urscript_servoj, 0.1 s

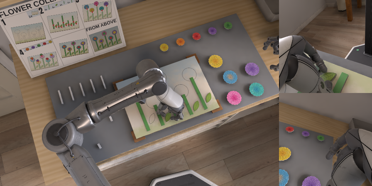R joints 62 99 -54 107 -83 52 -142, 568 -368 160, 2 28 -96, 100 -9 0, 40, tips 13 12 129, 16 89 130, 7 47 80, -11 44 72. L joints 76 43 -64 108 123 -79 -40, 469 29 31, -24 16 -96, 54 84 0, 8, tips 17 -33 122, 18 -68 124, 7 -47 78, -11 -43 69. Torso joints 574. Base. Camera 250 194 1089, 31 -7 -95, -24 -97 0
servoj([1.0753, 1.7344, -0.9377, 1.8694, -1.4538, 0.9140, -2.4762]) # right
rq_move(158) # right
set_thumb([0.013, 0.012, 0.129]) # right
set_index([0.016, 0.089, 0.130]) # right
set_middle([0.007, 0.047, 0.080]) # right
set_ring([-0.011, 0.044, 0.072]) # right
servoj([1.3272, 0.7510, -1.1133, 1.8887, 2.1539, -1.3729, -0.7012]) # left
rq_move(235) # left
set_thumb([0.017, -0.033, 0.122]) # left
set_index([0.018, -0.068, 0.124]) # left
set_middle([0.007, -0.047, 0.078]) # left
set_ring([-0.011, -0.043, 0.069]) # left
set_torso([0.574])
set_base([0.000, 0.000, 0.0000])

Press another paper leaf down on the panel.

rq_move(156) # right
set_middle([0.007, 0.047, 0.081]) # right
servoj([1.3305, 0.7505, -1.1111, 1.8882, 2.1567, -1.3747, -0.6986]) # left
rq_move(232) # left
set_index([0.017, -0.069, 0.124]) # left
set_base([0.000, 0.000, -0.0001])
